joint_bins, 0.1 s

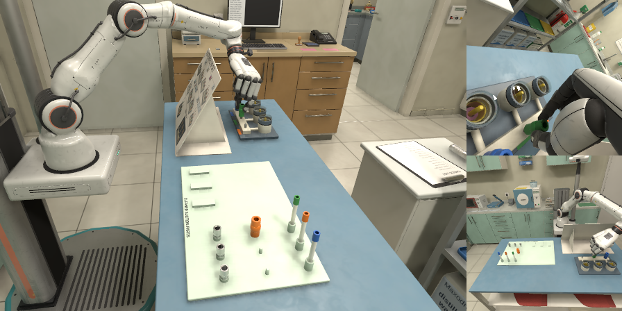R joints -29 39 66 -75 109 54, 671 171 86, -21 -18 -96, 51 -86 4, 6, tips 22 46 176, 23 84 178, 9 64 89, -14 61 80, -31 59 72. Torso joints 450. Base. Camera 440 -939 541, 15 84 -52, 99 -16 4

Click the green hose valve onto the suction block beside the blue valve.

128 129 129 129 126 130 0 128 128 128 128 128 128 128 128 128 128 128 128 128 128 128 128 128 128 128
